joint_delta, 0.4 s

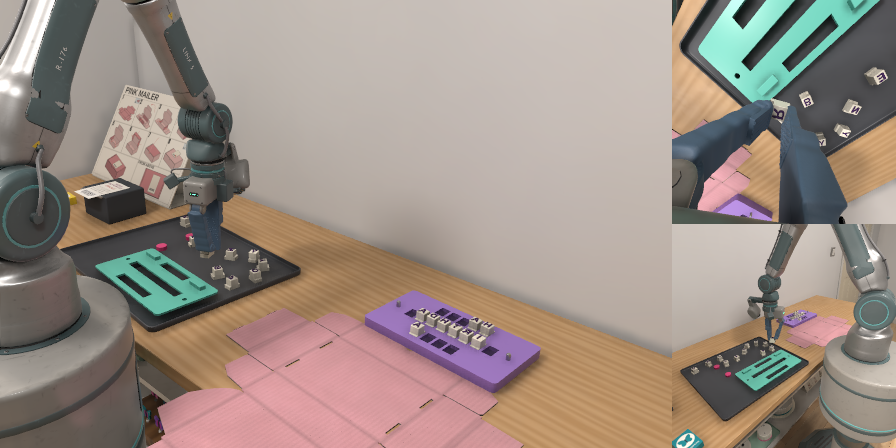R joints -24 24 129 1 27 75, 401 170 861, -1 1 -100, 79 62 0, 15. Torso joints 145. Base. Camera -66 -869 1371, 55 74 -38, 81 -59 2

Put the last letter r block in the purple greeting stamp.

R658522457488522442485
